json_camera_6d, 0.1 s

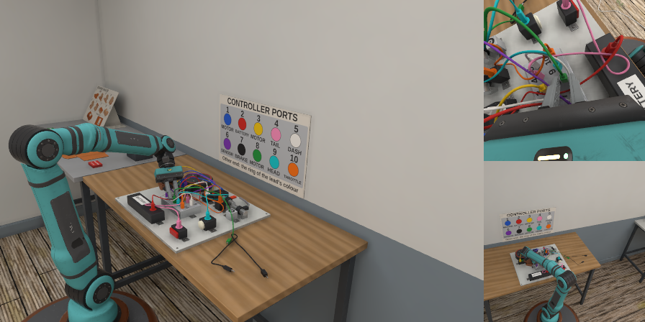R -279 143 1528, 26 91 -33, -91 12 -40, 19. Base. Camera 725, 3 -94 -33
{"arm": {"position": [-0.279, 0.143, 1.528], "rotation": [0.325, -0.403, -0.856, -0.909, 0.117, -0.400], "gripper": 0.019}, "base": [0.000, 0.000, 0.000]}

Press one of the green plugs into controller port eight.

{"arm": {"position": [-0.280, 0.141, 1.528], "rotation": [0.326, -0.404, -0.855, -0.909, 0.116, -0.401], "gripper": 0.027}, "base": [0.000, 0.000, 0.000]}
